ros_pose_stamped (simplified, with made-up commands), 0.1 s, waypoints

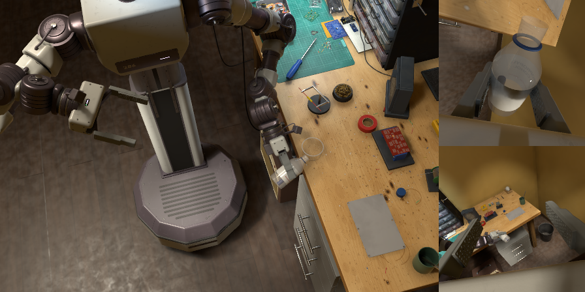R 445 -44 1479, 38 88 -29, 91 -41 -1, 104. L 425 349 944, 77 17 -61, 63 -6 77, 52. Camera 1129 65 2459, -50 5 -86, 23 97 -8
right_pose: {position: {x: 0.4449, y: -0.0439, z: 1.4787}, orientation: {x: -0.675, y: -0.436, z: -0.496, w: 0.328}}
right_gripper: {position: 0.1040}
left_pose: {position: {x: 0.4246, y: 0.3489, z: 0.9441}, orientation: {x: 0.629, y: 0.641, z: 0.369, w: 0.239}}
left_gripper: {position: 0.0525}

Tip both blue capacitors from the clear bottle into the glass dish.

right_pose: {position: {x: 0.4447, y: -0.0447, z: 1.4779}, orientation: {x: -0.675, y: -0.436, z: -0.497, w: 0.328}}
left_pose: {position: {x: 0.4243, y: 0.3749, z: 0.9693}, orientation: {x: 0.634, y: 0.581, z: 0.471, w: 0.196}}
left_gripper: {position: 0.0496}
